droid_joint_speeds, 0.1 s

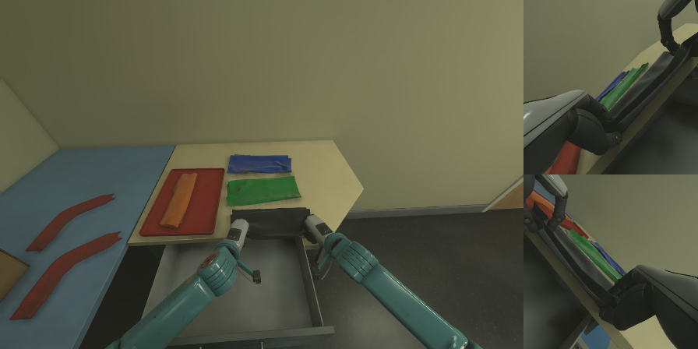R joints 13 30 -35 106 -1 -38 34, 505 -148 814, 38 12 -91, 87 28 40, 5, tips 16 38 123, 21 57 125, 4 58 125. L joints 15 15 -45 104 -27 -54 51, 492 59 814, 41 -6 -91, -90 12 -41, 5, tips 16 -39 123, 21 -57 125, 4 -61 125. Torso joints 324. Base. Head 0 41. Camera 146 0 1388, 75 0 -66, 0 -100 0

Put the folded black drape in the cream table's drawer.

[0.26, 0.08, -0.13, 0.05, 0.35, -0.41, -0.09, 1.00, 0.008, 0.069, -0.029, -0.001, -0.042, -0.019, 0.000, -0.019, -0.020, 0.18, -0.06, -0.01, 0.00, 0.37, -0.34, -0.26, 1.00, 0.008, -0.064, -0.027, -0.003, 0.052, -0.019, 0.000, 0.025, -0.018, 0.000, 0.000, 0.000, 0.00, 0.00, 0.00]
